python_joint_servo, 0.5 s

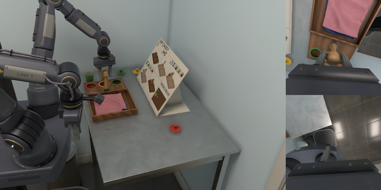R joints 25 -23 29 130 -9 71 10, 235 -228 272, 0 0 -100, -8 -100 0, 22. L joints 46 18 19 112 -33 46 105, 358 404 122, 0 0 -100, -94 -35 0, 46. Torso joints 574. Base. Camera 325 -945 900, 15 81 -56, 99 -17 2
right.servo_j([0.438, -0.403, 0.505, 2.273, -0.164, 1.240, 0.169])
right.gripper.move(0.022)
left.servo_j([0.797, 0.312, 0.333, 1.955, -0.584, 0.804, 1.831])
left.gripper.move(0.046)
torso.move(0.574)
base.move(0.000, 0.000, 0.000)

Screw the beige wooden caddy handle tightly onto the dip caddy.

left.servo_j([0.779, 0.310, 0.311, 1.951, -0.571, 0.805, 1.936])
left.gripper.move(0.006)
